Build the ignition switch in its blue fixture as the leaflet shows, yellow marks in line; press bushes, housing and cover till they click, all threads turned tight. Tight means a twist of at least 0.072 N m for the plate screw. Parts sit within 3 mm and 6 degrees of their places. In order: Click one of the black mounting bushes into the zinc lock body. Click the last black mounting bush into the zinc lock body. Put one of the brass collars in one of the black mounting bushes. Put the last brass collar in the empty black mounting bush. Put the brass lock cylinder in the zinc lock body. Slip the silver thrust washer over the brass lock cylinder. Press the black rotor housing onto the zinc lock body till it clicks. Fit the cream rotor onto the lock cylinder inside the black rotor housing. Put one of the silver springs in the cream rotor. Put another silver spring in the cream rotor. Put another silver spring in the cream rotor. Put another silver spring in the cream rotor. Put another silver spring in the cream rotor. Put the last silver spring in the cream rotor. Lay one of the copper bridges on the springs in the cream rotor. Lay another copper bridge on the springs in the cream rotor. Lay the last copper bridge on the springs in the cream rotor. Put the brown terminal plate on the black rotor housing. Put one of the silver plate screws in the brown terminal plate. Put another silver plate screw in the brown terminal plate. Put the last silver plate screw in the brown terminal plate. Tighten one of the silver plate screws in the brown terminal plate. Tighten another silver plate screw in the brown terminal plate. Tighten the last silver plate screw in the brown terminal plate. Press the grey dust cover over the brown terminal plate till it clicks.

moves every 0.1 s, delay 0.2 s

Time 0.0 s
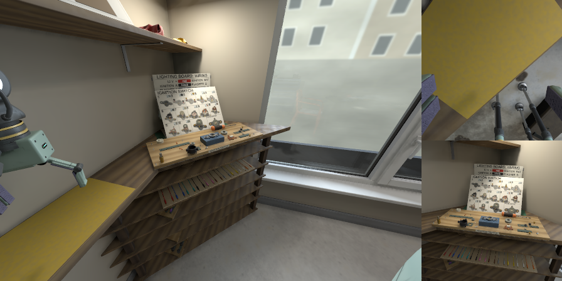C528 R405565306500600500587500549120e411546226

hold
B503498500
B511492498
B523483497
B534475495
B543468494
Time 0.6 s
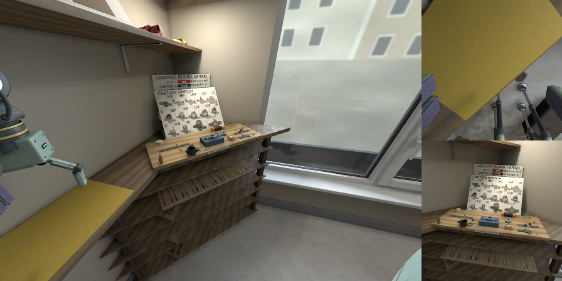C528 R405565306500600500587500549120e410546225

B549464493
B553461493
B552462493
B549464494
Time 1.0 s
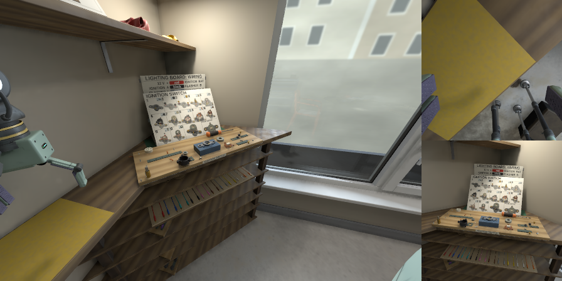C528 R405565306500600500587500549120e410546222

B543468494
B535474495
B525482497
B513491499
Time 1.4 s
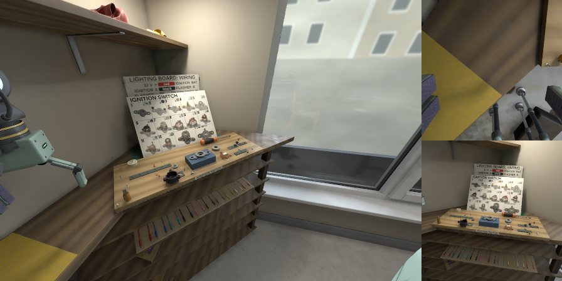C528 R405565306500600500587500549120e410546223

B507495499
B510490497
B521481495
B533471492
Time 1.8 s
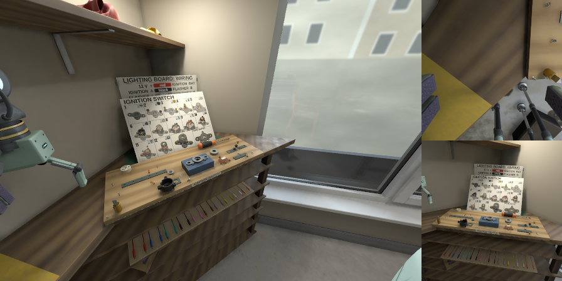C528 R405565306500600500587500549120e411546226

B541465491
B543463491
B541464491
B534470492
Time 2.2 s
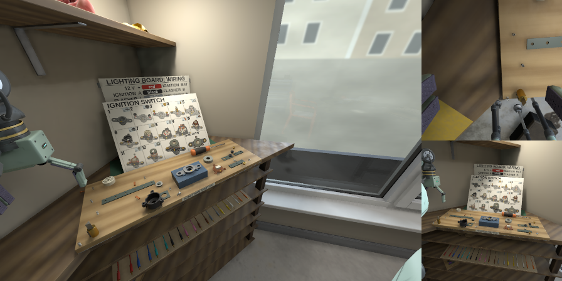C528 R405565306500600500587500549120e410546222

B526477494
B514488497
hold
hold
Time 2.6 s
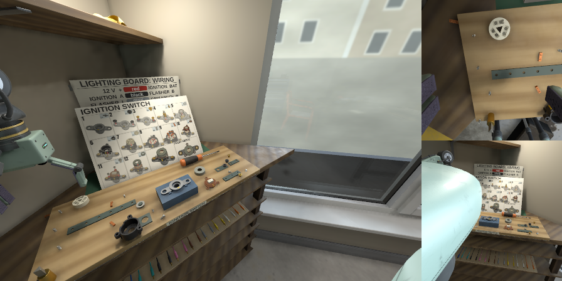C528 R405565306500600500587500549120e410546224

hold
hold
hold
hold
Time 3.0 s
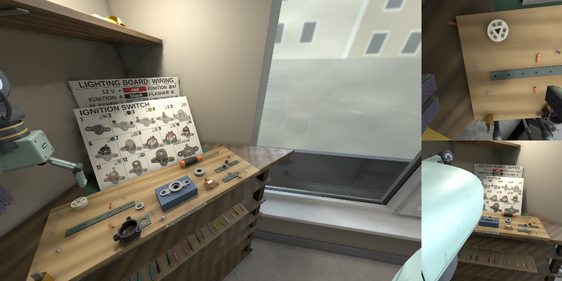C528 R405565306500600500587500549120e411546226

hold
R500501500
Re499498498
Re498495497
Re497493496
Re497493496
Re497492495
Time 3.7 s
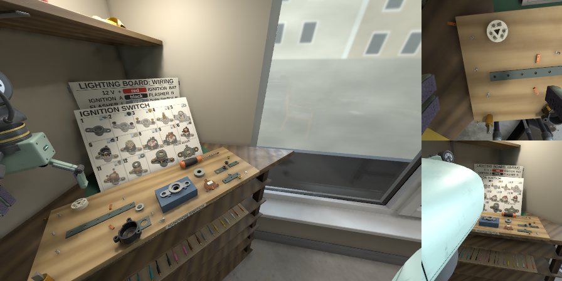C528 R405567306500600500587500549120e410547225

Re497491495
Re496491496
Re496491496
Re497489495
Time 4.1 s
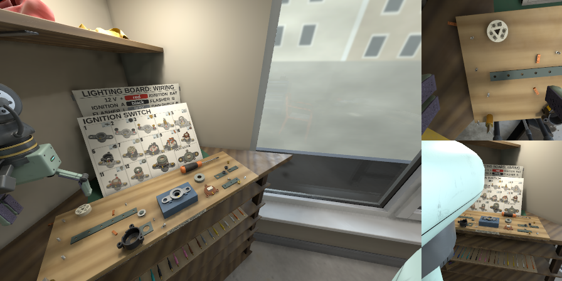C528 R405574306500600500587500549120e409551224

Re497489495
R500500500e498491496
Re498493497
hold
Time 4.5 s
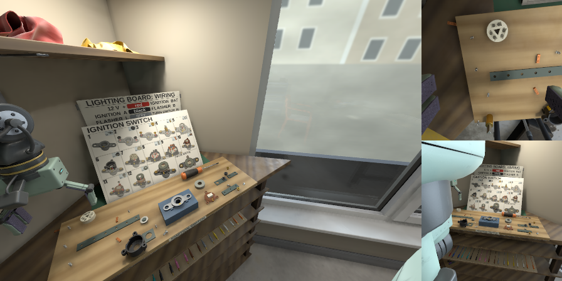C528 R405583306500600500587500549120e408555222

R500498500e499496499
R500499500
hold
hold
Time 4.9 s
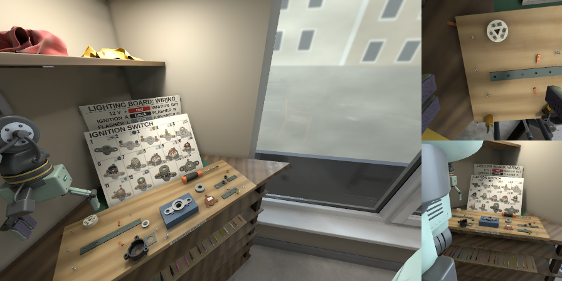C528 R405588306500600500587500549120e407558221

hold
R502499499
R509497495500499500500e506489492
R518495489e511481484
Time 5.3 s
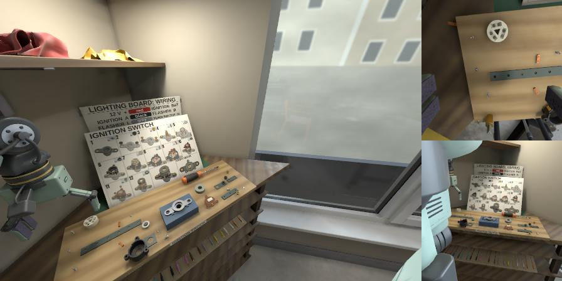C528 R405588306500600500587500549120e407558221

R532491480500498500500e514481477
R543488474500497500500e514487474
R548487470500496500500e515489473
R550487469500496499500e515490474
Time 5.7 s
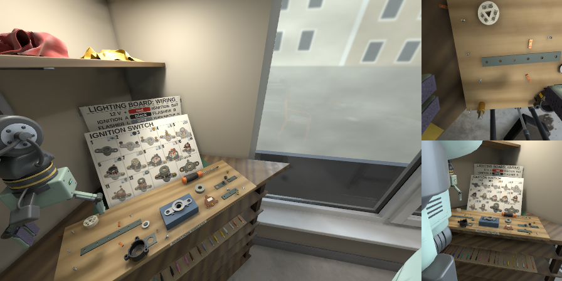C528 R414586300500600500586500550120e411552215

R550487469500496499500e515491476
R548487470499496499500e515490479
R538490476499497499500e513492484
R528493483499498498500e510494489
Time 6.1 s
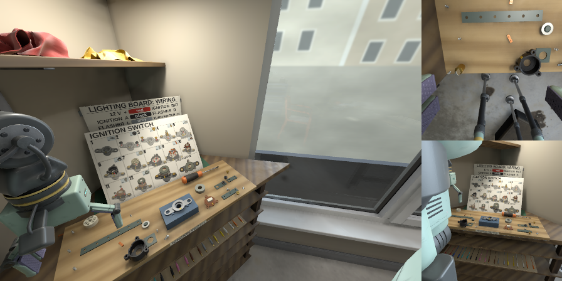C528 R435580287499600501583501556120e417548204

R515496491
hold
hold
hold
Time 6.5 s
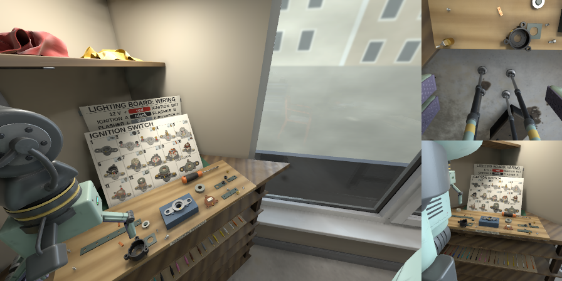C528 R445577281499600500582500558120e422545199

R508500506e492501512
R518500513e485502525
R532500523e479500543
R541500529e480495556
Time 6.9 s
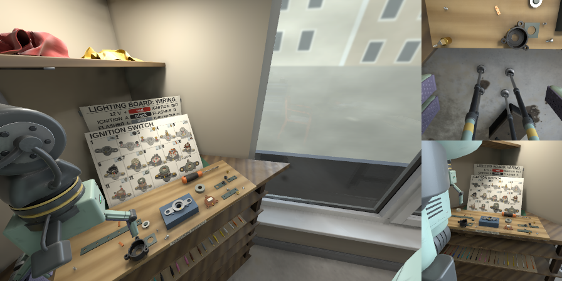C528 R447578283500600500582500558120e421545200

R546500533e487487561
R548500534e494483564
R548500533e495491570
R547499533e496499576
